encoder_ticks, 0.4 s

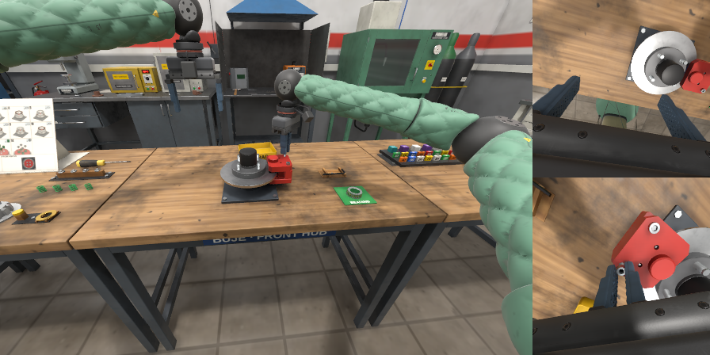R joints 99 39 -84 99 98 -100 -168, 786 -142 129, 0 0 -100, -76 65 0, 12. L joints 119 36 -94 96 -66 100 -119, 750 124 288, 0 0 -100, 0 -100 0, 110. Torso joints 478. Base. Head -6 31. Camera 153 -9 410, 85 -9 -53, -10 -99 0
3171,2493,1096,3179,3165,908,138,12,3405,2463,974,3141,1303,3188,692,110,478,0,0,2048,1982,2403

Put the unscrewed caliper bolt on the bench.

3202,2485,1104,3161,3191,884,143,0,3405,2463,974,3141,1303,3188,692,110,478,0,0,2048,1982,2403
